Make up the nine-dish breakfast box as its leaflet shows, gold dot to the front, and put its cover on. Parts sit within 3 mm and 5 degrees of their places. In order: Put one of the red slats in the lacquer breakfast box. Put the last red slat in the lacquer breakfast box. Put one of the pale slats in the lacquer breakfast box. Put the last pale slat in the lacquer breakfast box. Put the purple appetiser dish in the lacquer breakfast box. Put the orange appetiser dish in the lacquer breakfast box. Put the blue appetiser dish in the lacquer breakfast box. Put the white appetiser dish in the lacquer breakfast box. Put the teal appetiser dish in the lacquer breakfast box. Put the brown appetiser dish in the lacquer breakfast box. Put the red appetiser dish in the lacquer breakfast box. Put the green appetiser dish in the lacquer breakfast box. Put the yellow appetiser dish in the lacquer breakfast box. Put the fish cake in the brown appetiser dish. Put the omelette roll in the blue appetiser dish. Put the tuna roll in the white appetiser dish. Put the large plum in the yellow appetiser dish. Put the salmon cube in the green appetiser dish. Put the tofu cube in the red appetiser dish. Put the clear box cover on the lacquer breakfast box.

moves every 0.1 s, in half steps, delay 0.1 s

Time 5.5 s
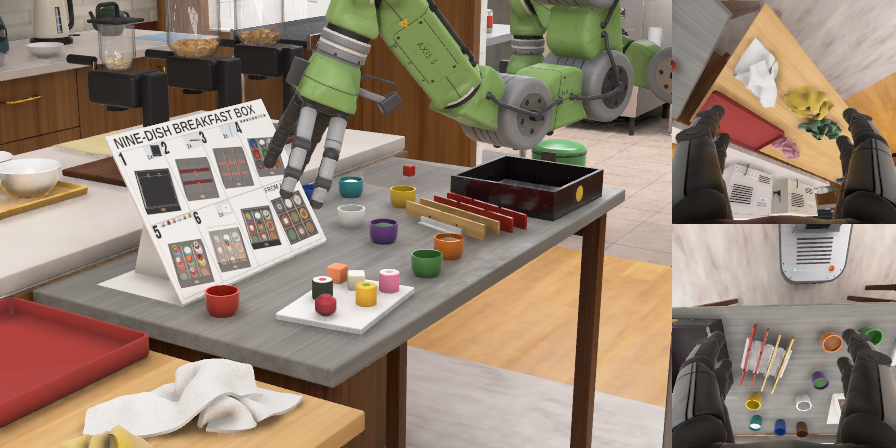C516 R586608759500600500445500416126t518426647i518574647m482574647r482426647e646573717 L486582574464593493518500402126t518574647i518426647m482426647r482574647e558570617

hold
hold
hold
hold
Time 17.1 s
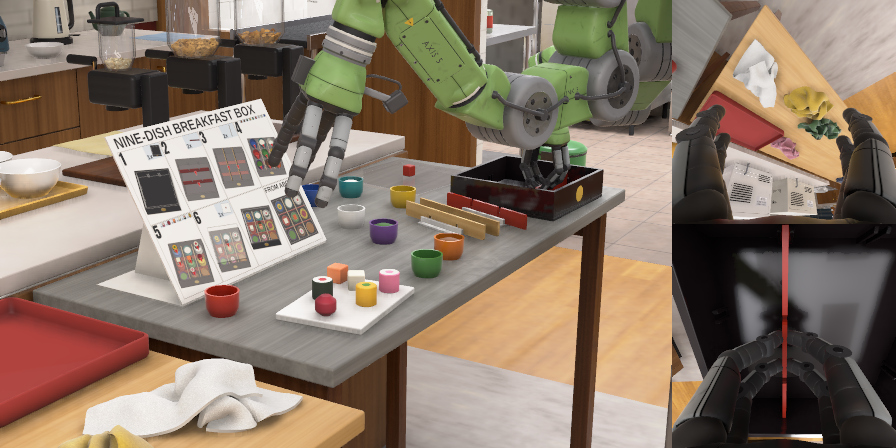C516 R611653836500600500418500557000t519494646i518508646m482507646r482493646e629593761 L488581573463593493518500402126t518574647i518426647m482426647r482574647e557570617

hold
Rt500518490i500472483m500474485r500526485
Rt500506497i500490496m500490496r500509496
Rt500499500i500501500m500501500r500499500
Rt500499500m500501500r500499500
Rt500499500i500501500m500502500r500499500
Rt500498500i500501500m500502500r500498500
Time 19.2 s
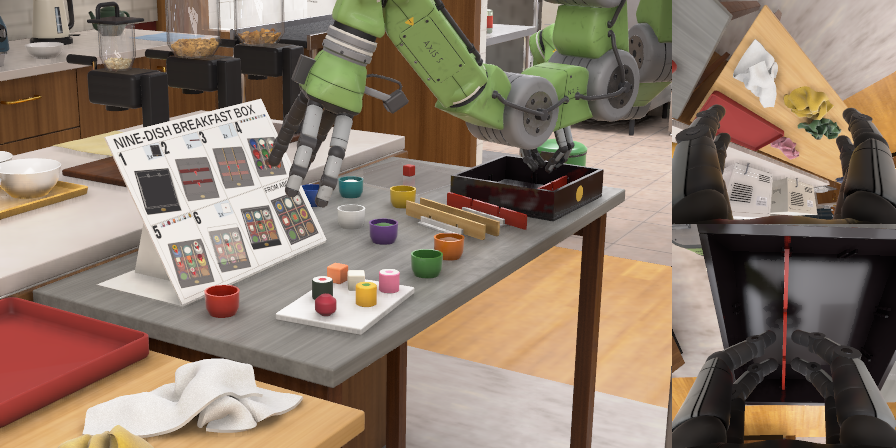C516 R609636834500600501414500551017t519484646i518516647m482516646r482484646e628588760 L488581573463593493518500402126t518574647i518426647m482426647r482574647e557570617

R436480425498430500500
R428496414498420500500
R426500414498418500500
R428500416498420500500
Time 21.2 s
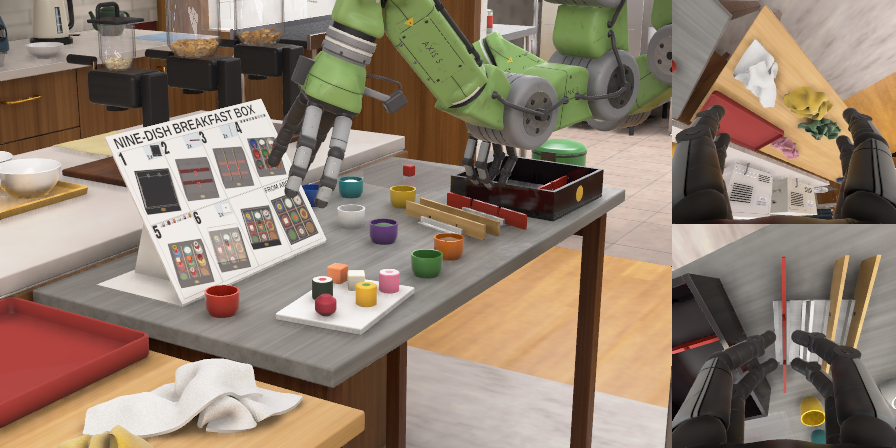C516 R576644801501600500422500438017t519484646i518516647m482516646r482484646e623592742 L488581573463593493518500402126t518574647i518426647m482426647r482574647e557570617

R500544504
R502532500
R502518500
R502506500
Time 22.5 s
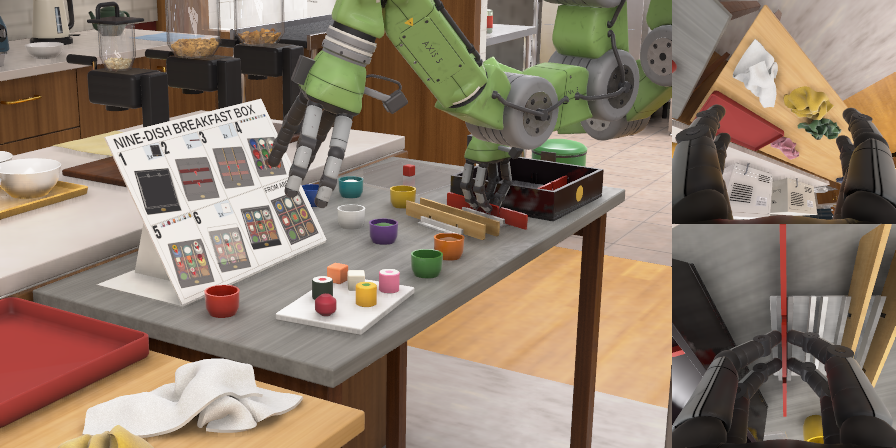C516 R575653802500600500422500438003t519491647i518510647m482510647r482490647e623594742 L488581573463593493518500402126t518574647i518426647m482426647r482574647e557570617

Rt500505498i500492497m500493497r500507497
Rt500514492i500478488m500479488r500520488
Rt500522486i500466478m500467478r500532479
Rt500524485i500464476m500466477r500534477
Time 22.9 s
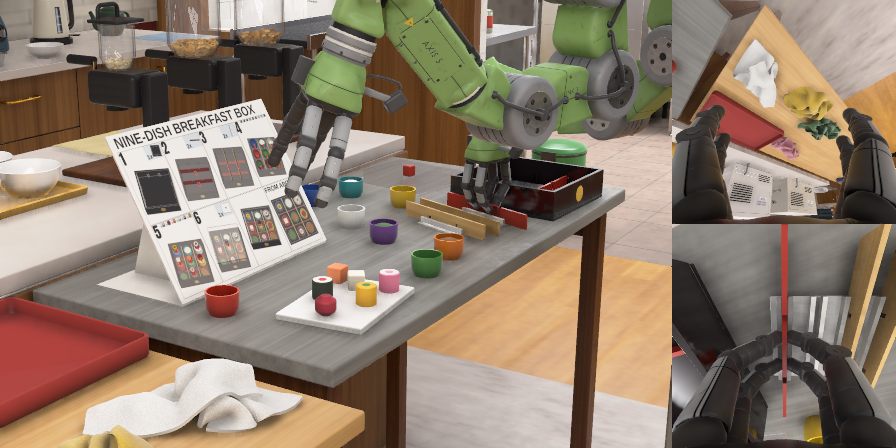C516 R575653802500600500422500438000t519493646i518509647m482508646r482492646e623594742 L488581573463593493518500402126t518574647i518426647m482426647r482574647e557570617

Rt500523486i500465477r500533478
hold
hold
R502484500
R502464500
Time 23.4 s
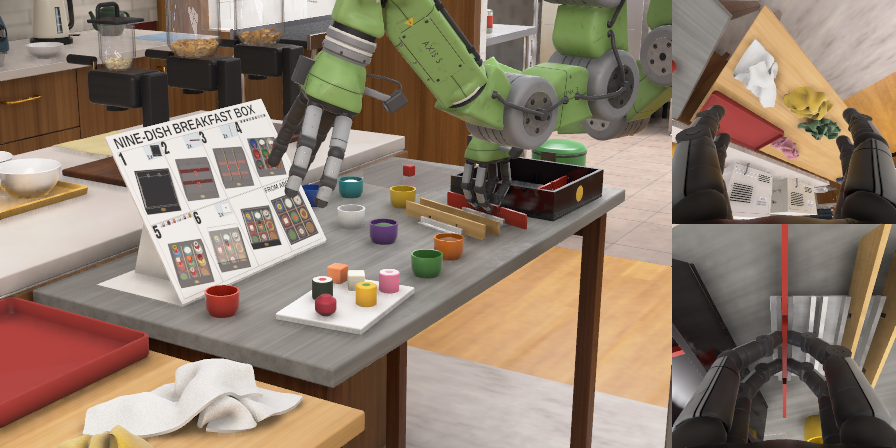C516 R575653802500600500422500438000t519494646i518508646m482507646r482493646e623594742 L488581573463593493518500402126t518574647i518426647m482426647r482574647e557570617

R502444500
R504430502
R511422519498510500500
R520424539498526500500
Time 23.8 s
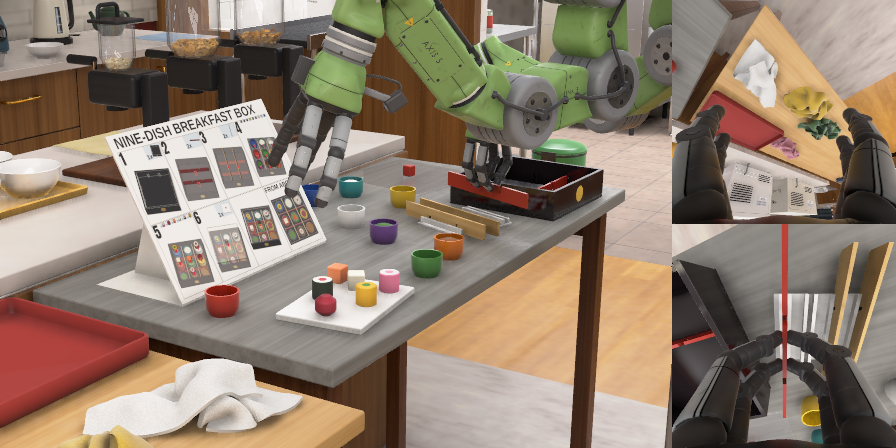C516 R576640803500600501421500438000t519494646i518508646m482507646r482493646e623591742 L488581573463593493518500402126t518574647i518426647m482426647r482574647e557570617

R532450570498548500500
R543480596500564500500
R548496609500572498500
R550500611500574498500
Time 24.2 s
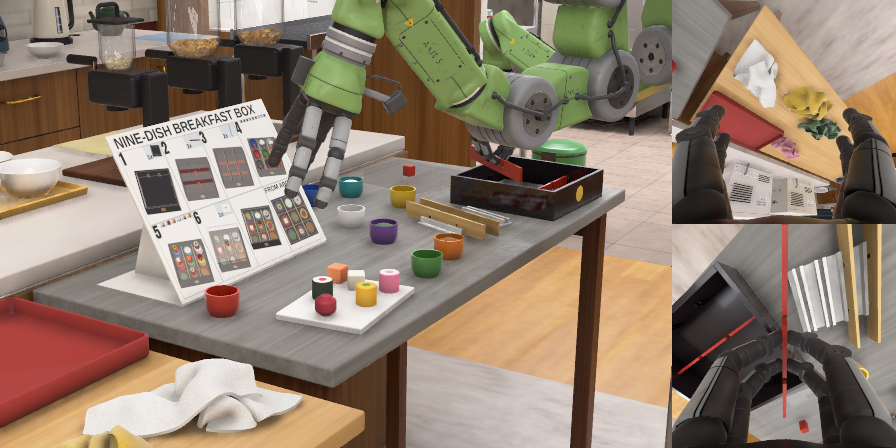C516 R583632819500600500404500472000t519494646i518508646m482507646r482493646e621586752 L488581573463593493518500402126t518574647i518426647m482426647r482574647e557570617

R550500609502572500500
R547500601502568500500
R540506582502558500500
R529516560502544500500
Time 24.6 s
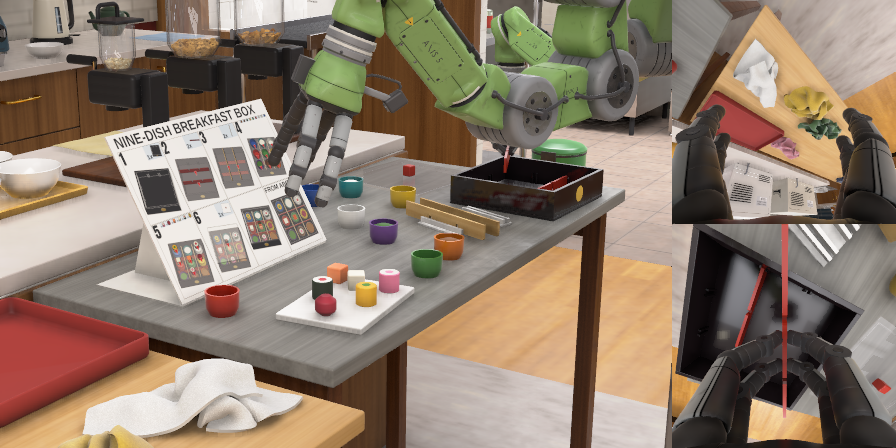C516 R593633843500600499404501527000t519494646i518508646m482507646r482493646e620581772 L488581573463593493518500402126t518574647i518426647m482426647r482574647e557570617

R516524533504524500500
R505526510
R502516500
hold
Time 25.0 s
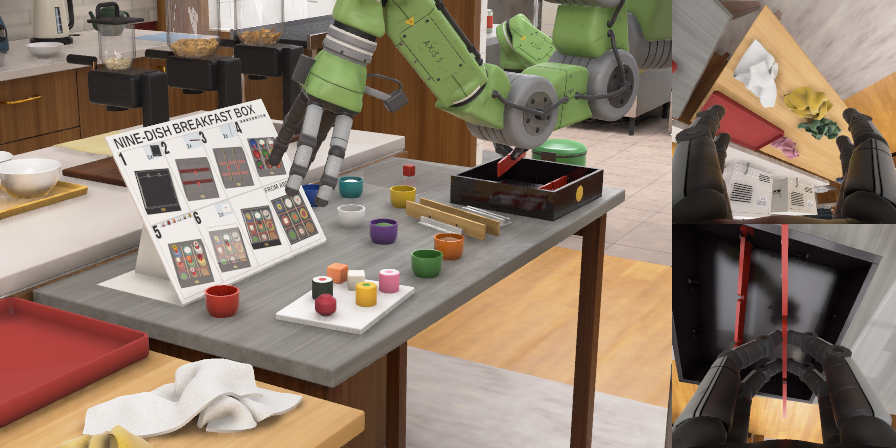C516 R595637847500600499407501537000t519494646i518508646m482507646r482493646e620581775 L488581573463593493518500402126t518574647i518426647m482426647r482574647e557570617

hold
hold
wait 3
R500498498
hold
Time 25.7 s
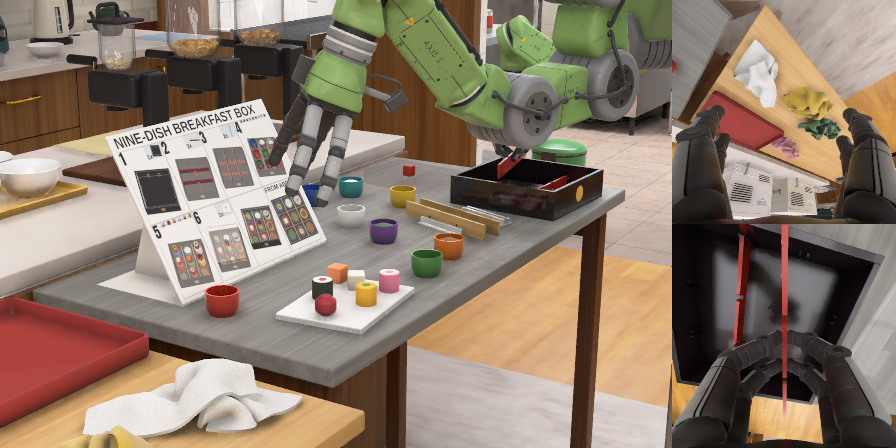C516 R595637847500600500407500537000t519494646i518508646m482507646r482493646e620582774 L488581573463593493518500402126t518574647i518426647m482426647r482574647e557570617

hold
hold
R502504498
R502508498500498500500
R502512498
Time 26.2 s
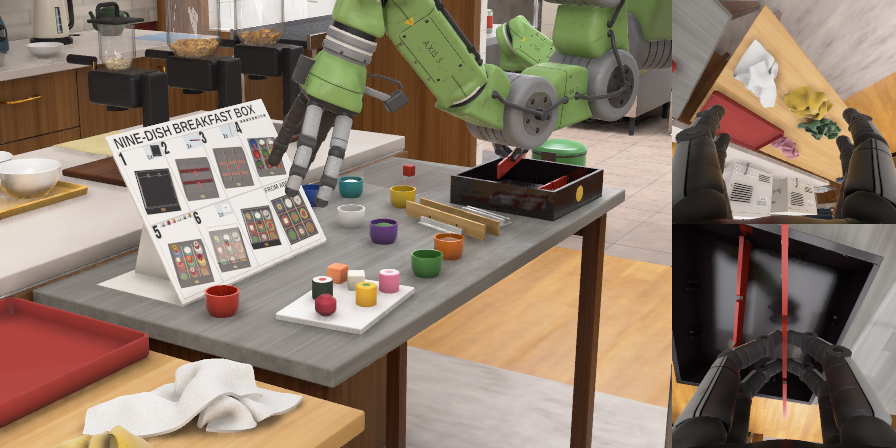C516 R595638847500600500407500537000t519494646i518508646m482507646r482493646e620582774 L488581573463593493518500402126t518574647i518426647m482426647r482574647e557570617

R502514500500502500500
R502518500500514500500
R500518500500524502500r500532479
R500518500500530502500
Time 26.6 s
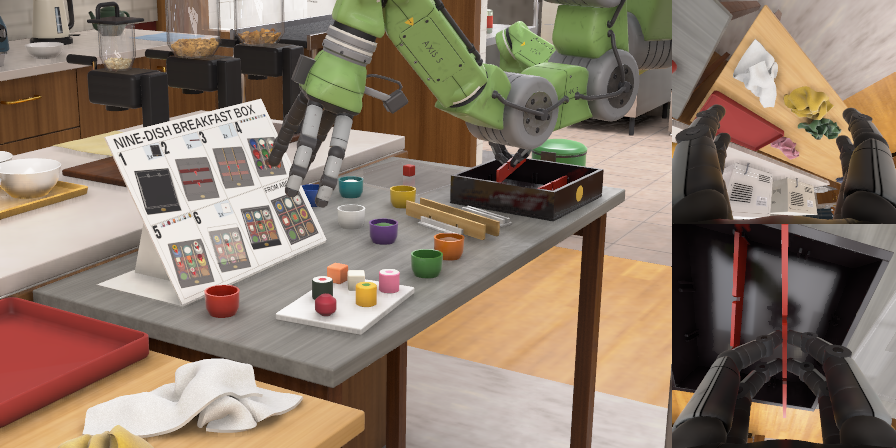C516 R595641847501600500408500540000t519494646i518508646m482507646r482493646e620582774 L488581573463593493518500402126t518574647i518426647m482426647r482574647e557570617

R500516500500528500500
R500516500500518500500
R500514500502508500500
R502510500
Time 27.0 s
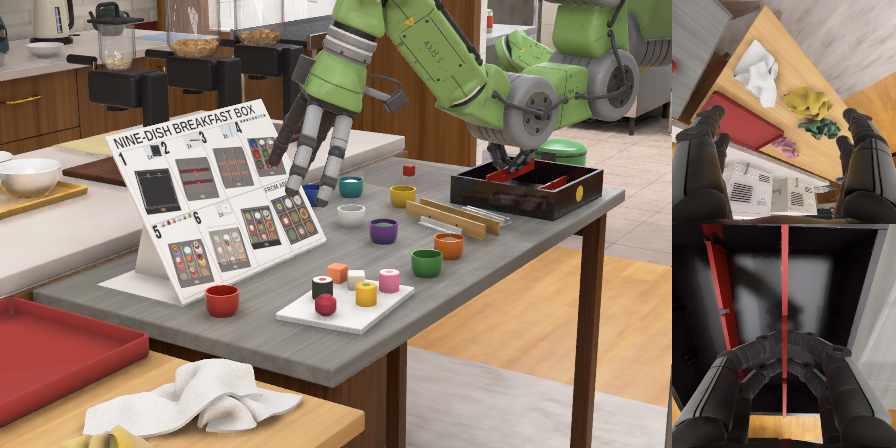C516 R595645847500600500418500557000t519494646i518508646m482507646r482493646e620584775 L488581573463593493518500402126t518574647i518426647m482426647r482574647e557570617

R502506498
hold
R506500496
R506502494
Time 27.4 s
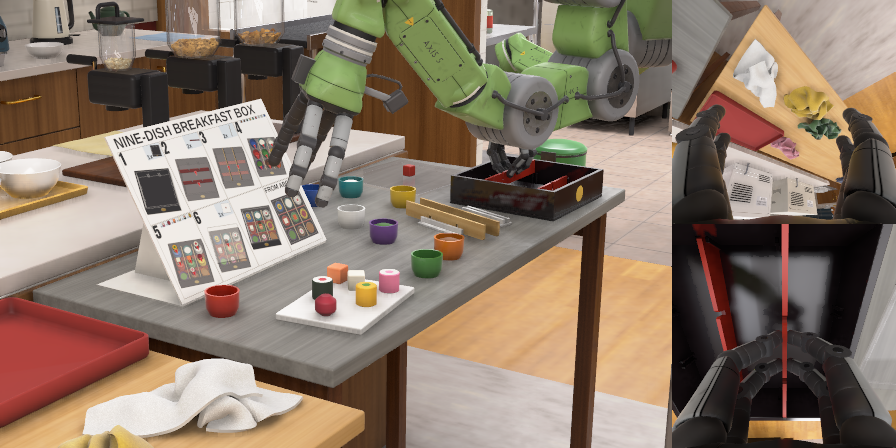C516 R595646847500600500418500557000t519494646i518508646m482507646r482493646e620584774 L488581573463593493518500402126t518574647i518426647m482426647r482574647e557570617

R506502494
R506500494
hold
R502498496
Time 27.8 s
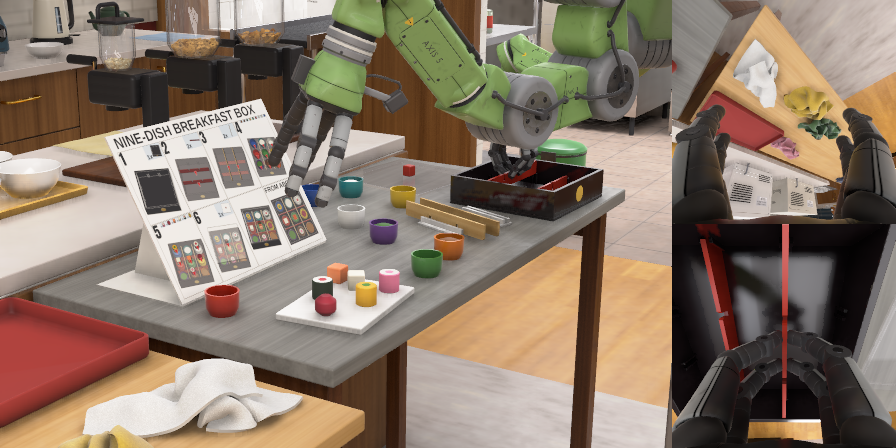C516 R595647847500600501418500557000t519494646i518508646m482507646r482493646e621585773 L488581573463593493518500402126t518574647i518426647m482426647r482574647e557570617

R500500498
R498500500
R498500502
R496498502
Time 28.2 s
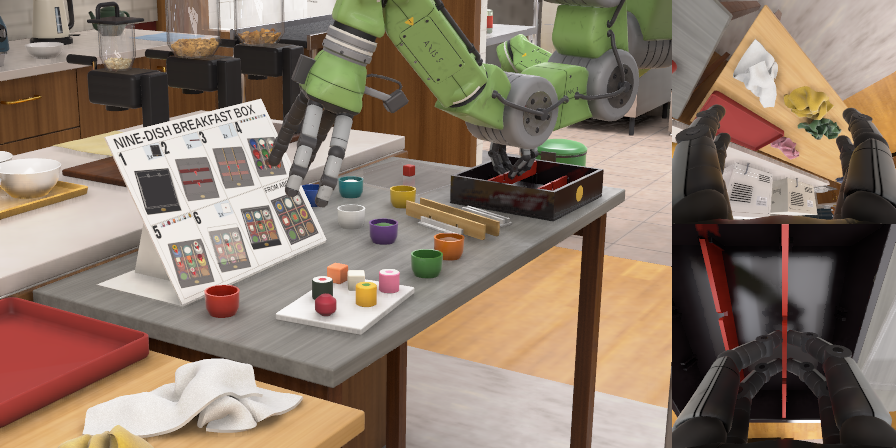C516 R595647847500600500418500557000t519494646i518508646m482507646r482493646e621585774 L488581573463593493518500402126t518574647i518426647m482426647r482574647e558570617

R496498502500500500500
R500502500
R504504498
R504504498
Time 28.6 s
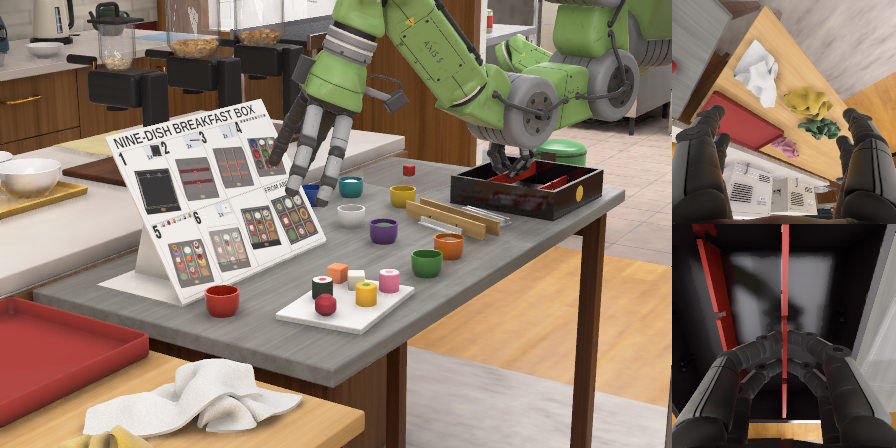C516 R595647847500600500418500557000t519494646i518508646m482507646r482493646e620584774 L488581573463593493518500402126t518574647i518426647m482426647r482574647e557570617

R504504498
hold
hold
hold
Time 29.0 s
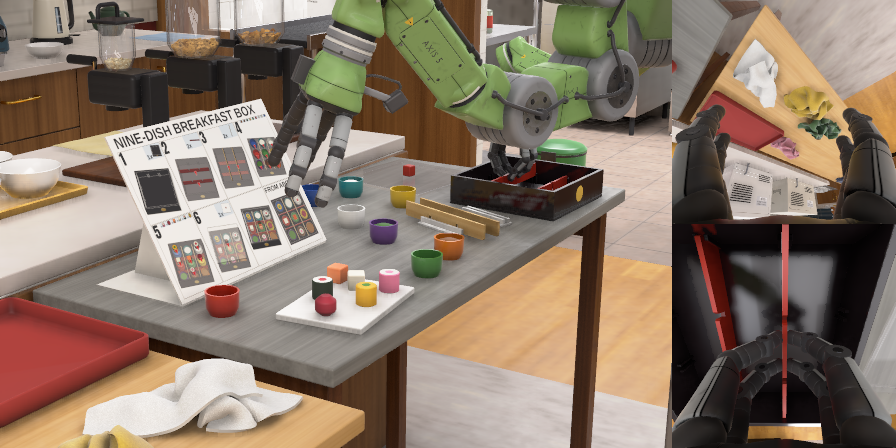C516 R595648847500600500418500557000t519494646i518508646m482507646r482493646e621585774 L488581573463593493518500402126t518574647i518426647m482426647r482574647e557570617

R500508498
R500518498
R500522500
R502518500
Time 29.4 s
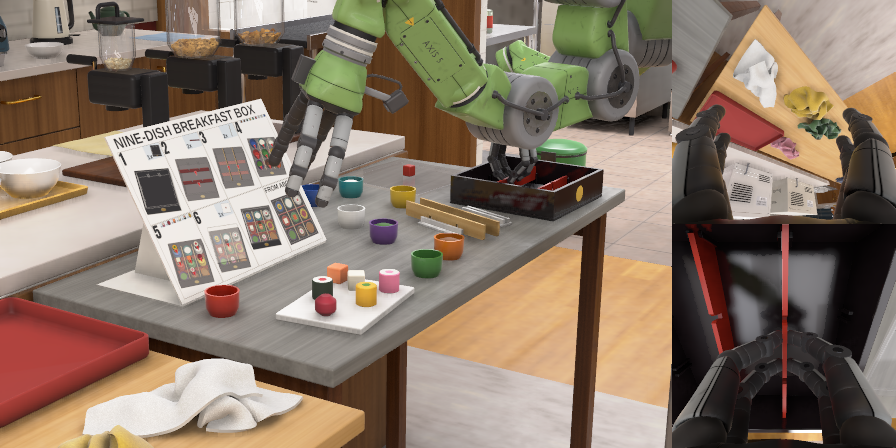C516 R595651847500600500418500557000t519494646i518508646m482507646r482493646e620585774 L488581573463593493518500402126t518574647i518426647m482426647r482574647e558570617

R502510498
hold
hold
Rt500517490i500472483m500474485r500525486
Rt500506497i500490496m500491496r500509496
